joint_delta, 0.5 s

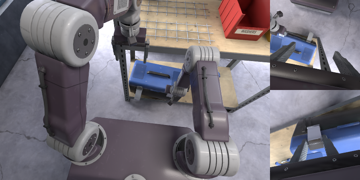R joints -3 74 107 10 -25 0, 476 -187 282, 40 -6 -91, 13 99 0, 42. L joints -18 20 92 0 68 18, 419 73 659, 0 0 -100, 0 100 0, 110. Torso joints 259. Camera 5 7 1152, 47 6 -88, 12 -99 0

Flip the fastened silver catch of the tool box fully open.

R486513557491454528494 L500501499500501500500
